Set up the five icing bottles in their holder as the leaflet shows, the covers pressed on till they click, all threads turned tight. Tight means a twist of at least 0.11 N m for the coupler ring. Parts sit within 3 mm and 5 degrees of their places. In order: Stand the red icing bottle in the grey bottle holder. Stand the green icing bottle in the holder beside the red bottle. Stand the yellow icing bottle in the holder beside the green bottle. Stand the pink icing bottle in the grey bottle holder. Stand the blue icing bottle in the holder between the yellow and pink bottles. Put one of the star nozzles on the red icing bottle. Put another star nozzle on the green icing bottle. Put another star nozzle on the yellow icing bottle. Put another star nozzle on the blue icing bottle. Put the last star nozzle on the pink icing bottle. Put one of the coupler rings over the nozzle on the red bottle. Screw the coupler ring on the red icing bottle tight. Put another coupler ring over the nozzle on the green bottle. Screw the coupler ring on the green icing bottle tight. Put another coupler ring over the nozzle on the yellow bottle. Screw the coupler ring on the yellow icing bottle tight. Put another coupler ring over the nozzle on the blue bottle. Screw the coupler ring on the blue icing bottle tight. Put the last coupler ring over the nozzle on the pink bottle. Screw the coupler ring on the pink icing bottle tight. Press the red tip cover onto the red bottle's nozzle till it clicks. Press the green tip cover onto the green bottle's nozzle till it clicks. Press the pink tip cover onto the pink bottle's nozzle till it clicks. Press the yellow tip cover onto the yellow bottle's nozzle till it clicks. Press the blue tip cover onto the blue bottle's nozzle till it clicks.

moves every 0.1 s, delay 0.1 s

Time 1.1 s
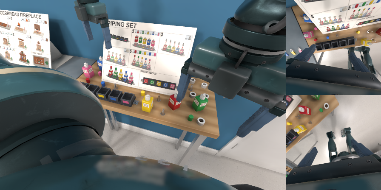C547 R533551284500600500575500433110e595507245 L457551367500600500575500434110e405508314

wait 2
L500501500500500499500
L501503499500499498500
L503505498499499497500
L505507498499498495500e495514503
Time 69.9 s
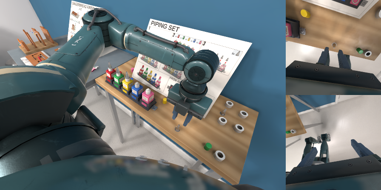C547 R604551221500600500575500434110e612530155 L532596308500600500578501437031e469534347

hold
hold
hold
L500509500
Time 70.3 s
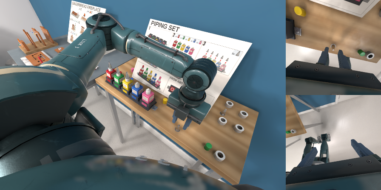C547 R604551221501600500575500434110e613530155 L532599307500600500578500437031e470535347

L500518500
L500521500
L500516500
L500509500
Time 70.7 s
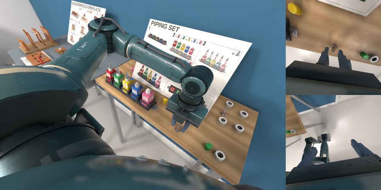C547 R604551221500600500575500434110e613530155 L532605307500600500578500437031e470538347

L500503500
hold
hold
L500500500500500500481
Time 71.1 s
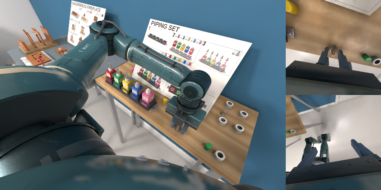C547 R604551221501600500575500434110e613530155 L532607307500600500578500437031e470540347

hold
hold
hold
hold
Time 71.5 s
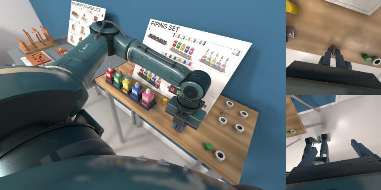C547 R604551221500600500575500434110e613530155 L532607307500600500578500437015e470540347

hold
L499491501
L499477502
L493464508e485478501
L484458517
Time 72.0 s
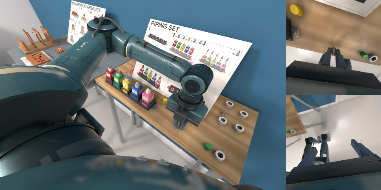C547 R604551221500600500575500434110e613530155 L532601308500600500577500437015e469538347

L475462527
L468471535
L464478539
L463481541
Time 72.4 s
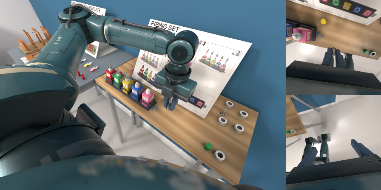C547 R604551221500600500575500434110e613530155 L521586320501600500577499437015e453531346

L463482541
L463483541
L463486541
L463491541
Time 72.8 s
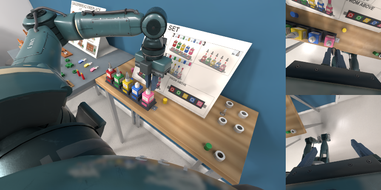C547 R604551221500600500575500434110e613530155 L505579337501600499577499437015e432532342

L469501534
L479513522
L489515512
L496509505
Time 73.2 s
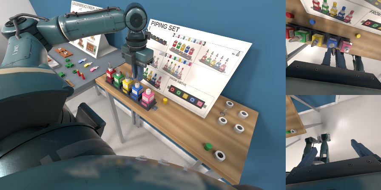C547 R604551221500600500575500434110e613530155 L494581349501600499577499437015e421535336

hold
hold
hold
hold
L500504499
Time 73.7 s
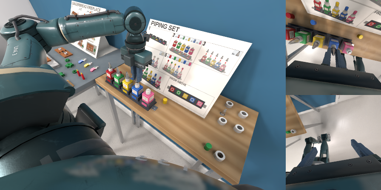C547 R604551221501600500575500434110e613530155 L493582350500600500577499437015e420536336

L500507499
L500509499
L500509499
L500506500
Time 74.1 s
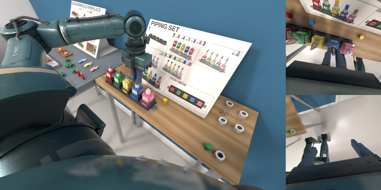C547 R604551221501600500575500434110e613530155 L493585349501600500577499437015e420536336

hold
hold
hold
L500500500500500500516
hold
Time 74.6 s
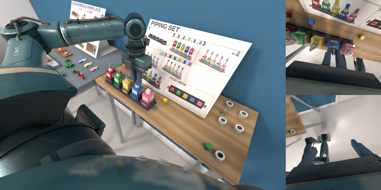C547 R604551221501600500575500434110e613530155 L493586349500600500577499437015e420537336

hold
hold
hold
hold
L501492500501498500500e501495500
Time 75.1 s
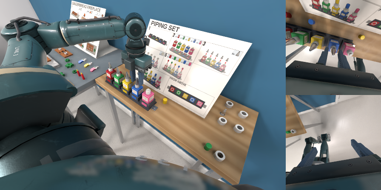C547 R604551221500600500575500434110e613530155 L493586349500600500577499437031e420537336

L502476500502496499500e502490500
L511466496503492498500
L524465490504488497500
L537475483506485497500
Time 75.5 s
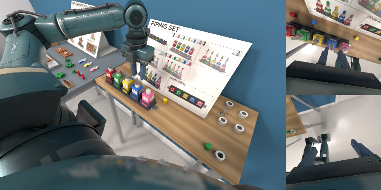C547 R604551221501600500575500434110e613530155 L496575348502600503583500444031e421533336

L545489478507483496500
L550500476508482496500
L551504475508483497500
L551505475508483497500e560484510
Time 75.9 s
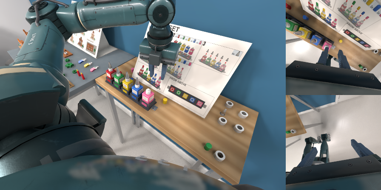C547 R604551221501600500575500434110e613530155 L515571339505599515594501465031e437528343

L551505475508482497500
L550505476508482498500
L549505475508483499500
L550505475508483499500
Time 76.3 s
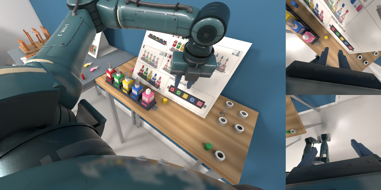C547 R604551221501600500575500434110e613530155 L536573329502596528599501490031e464522345

L550505477508483499500e569493479
L551507480508484500500e565496474
L552508485506487500500e560501470
L553512494504492500500
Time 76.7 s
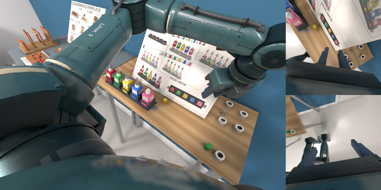C547 R604551221501600500575500434110e613530155 L558576320493592538599501514031e493519337

L553515507
L546523516
L538533520
L526540517
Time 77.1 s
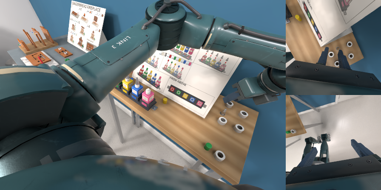C547 R604551221501600500575500434110e613530155 L578583323491591540598501519031e511525326

L514539511e511520493
L505528505
L501514502
hold
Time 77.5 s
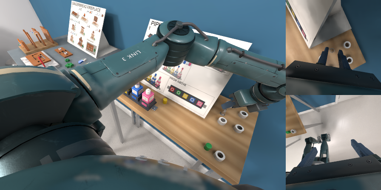C547 R604551221501600500575500434110e613530155 L584597327492591540598501519031e517533322

hold
hold
L500510500
L499520500500500499500
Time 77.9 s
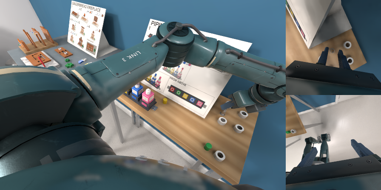C547 R604551221501600500575500434110e613530155 L584598327492591540598500519031e517534322

L499523500
L499518500500500499500
L500510499
hold
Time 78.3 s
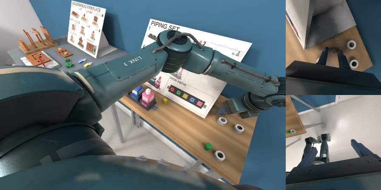C547 R604551221500600500575500434110e613530155 L584606327493591540598499519031e517538323

hold
hold
L500500500500500500481
hold
hold
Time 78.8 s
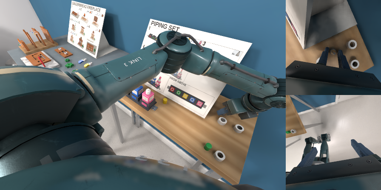C547 R604551221501600500575500434110e613530155 L584606327493591540598499519025e517539323

hold
L500492500
L499479499
L496465497
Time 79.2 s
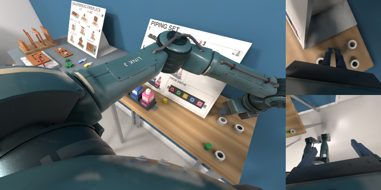C547 R604551221500600500575500434110e613530155 L584605327493591540598499519015e517539323

L491456494e491473506
L482456489e486470509
L472462482e481473512
L462471482
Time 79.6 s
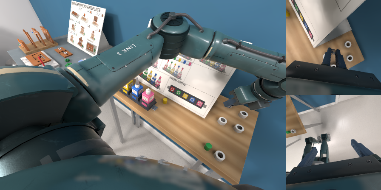C547 R604551221500600500575500434110e612530155 L580589324494591540598499519015e513528326

L455480488
L450487497
L449492505
L449496512e456493521
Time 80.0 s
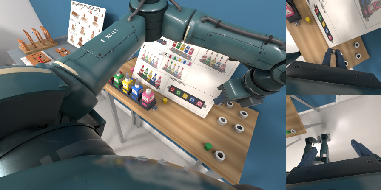C547 R604551221500600500575500434110e613530155 L562579319494591540598499518015e501521333

L449499517
L449500520
L450500521
L451501522
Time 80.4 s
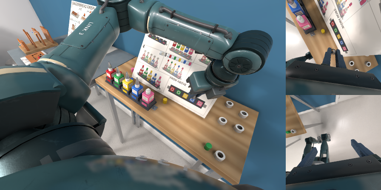C547 R604551221500600500575500434110e613530155 L540578325494591540598499518015e481520342

L451501522500500501500
L451501521e442504503
L451502521e442506498
L457505518e448510495
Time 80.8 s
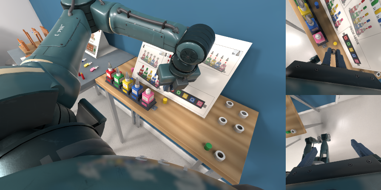C547 R604551221500600500575500434110e613530155 L520578334494591540598499518015e457522345

L466509514e459512494
L479508509
L490504504
hold
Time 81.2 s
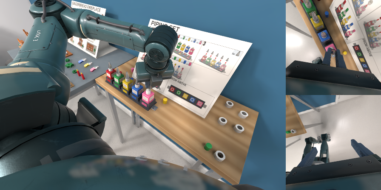C547 R604551221500600500575500434110e613530155 L505581340494592540598499518015e439526343

hold
hold
L500503501
L500506502501500501500
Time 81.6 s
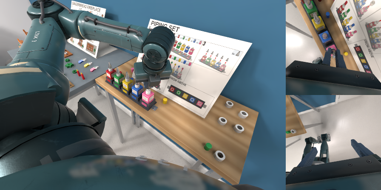C547 R604551221501600500575500434110e613530155 L505582340493591540598499518015e438527343

L500507502
L500506501
L500506500
L500506499
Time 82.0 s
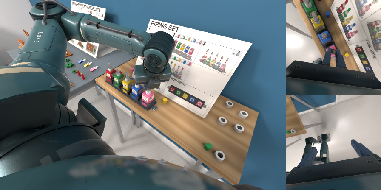C547 R604551221501600500575500434110e613530155 L504584340492591541598500518015e439528343

L500505499
L500502500
hold
hold
L500500500500500500500
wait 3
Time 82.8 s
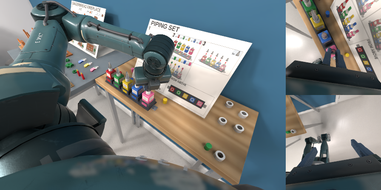C547 R604551221500600500575500434110e613530155 L504585340492591541598500518015e439528343

L500500500500500500527
hold
hold
hold
hold
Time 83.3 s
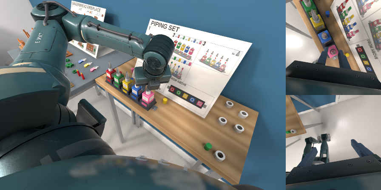C547 R604551221500600500575500434110e613530155 L504585340492591541598500518037e439528343

hold
L501495500499500500500
L502482500498499499500
L508471498497498499500
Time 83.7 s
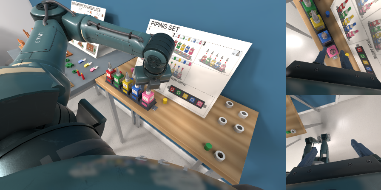C547 R604551221501600500575500434110e613530155 L505584340492591540598500518042e439528343

L520468493495498499500
L534476489494497499500
L545492485493497499500e546487505
L551504483492497498500e552492503
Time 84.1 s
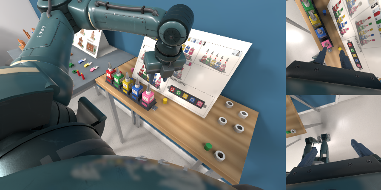C547 R604551221501600500575500434110e613530155 L515573337493594533598500522042e446523344

L553510482492497498500e553498501
L553512482492497498500e553503498
L554513481493497498500e552505495
L554512481493497497500e549506492
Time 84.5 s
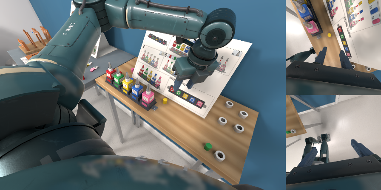C547 R604551221501600500575500434110e613530155 L537577330493597522596501526042e468521345

L554512482492497497500
L553513483492497497500
L552517483493497497500
L550522483493497497500
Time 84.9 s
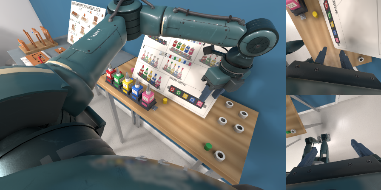C547 R604551221501600500575500434110e613530155 L559582322496599511595501531042e489525340

L545530485493497496500
L536535488494497497500
L522536493496498498500e516521491
L510529497497499498500e508514496
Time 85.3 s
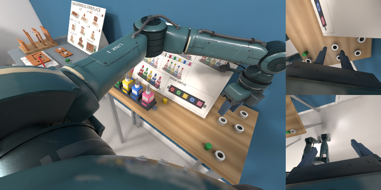C547 R604551221501600500575500434110e613530155 L577594316499600501594501535042e504534334

L503516500
hold
L500500501
hold
L500503501
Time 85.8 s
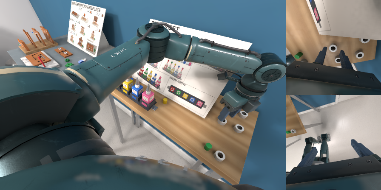C547 R604551221500600500575500434110e613530155 L578600316500600499594500535042e506537333

L499512500
L499519500501500500500
L499518500
L500513500
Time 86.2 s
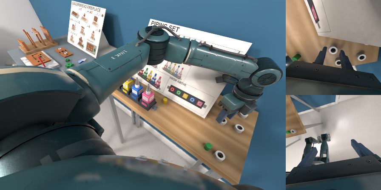C547 R604551221501600500575500434110e613530155 L578604316500600500594500535042e506540333

L500507500
hold
hold
L499499500500501500481
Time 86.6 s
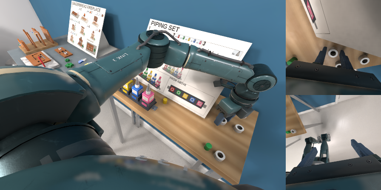C547 R604551221501600500575500434110e613530155 L578607316500600500594500535042e506542332

hold
L500500500
hold
hold
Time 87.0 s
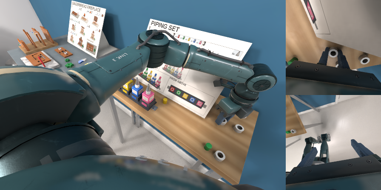C547 R604551221501600500575500434110e613530155 L578607316500600500594500535028e506541333

hold
L500494500500498500493
L500479500500495500504
L500462500500491500500
L497450501500486500500e495473502
L491447505500483500500e490468504
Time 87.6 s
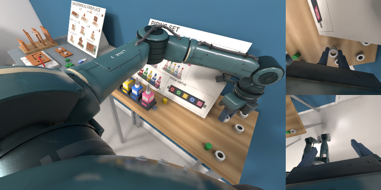C547 R604551221500600500575500434110e613530155 L578599316501600500591500541028e505538333

L482448510500481500500
L472456515500481500500
L462468521500481500500
L455480525499481501500
